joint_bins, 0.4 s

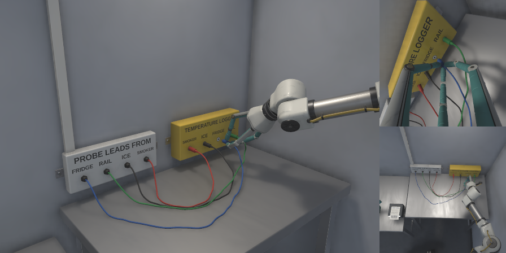R joints 106 69 -123 86 60 -30 -132, 771 -584 982, 73 -11 -67, -66 10 -74, 9, tips 0 -13 200, 10 5 200, -6 5 201. Torso joints 349. Base. Camera 170 302 1395, 63 -71 -32, -75 -66 0

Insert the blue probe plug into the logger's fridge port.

127 122 128 120 134 130 124 0 128 128 128 128 128 128 128 128 128 128 128 128 128
